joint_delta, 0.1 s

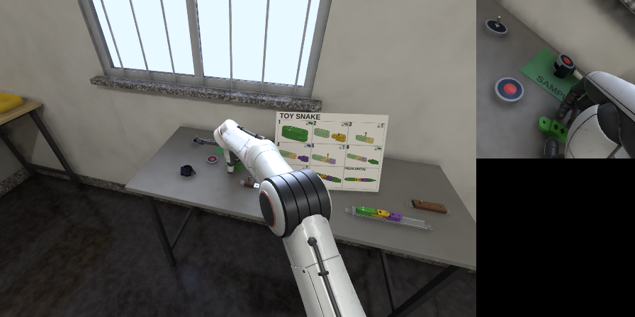R joints -39 52 59 -42 46 38, 735 482 7, 1 0 -100, 99 13 1, 20, tips 24 37 155, 24 96 156, 9 61 106, -14 57 94, -30 55 85. Torso joints 360. Base. Camera 22 189 677, 73 28 -63, 36 -93 0

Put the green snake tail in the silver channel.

R500500501500500501494t500505500i500496501m500500500r500500499l500500500 B500500500
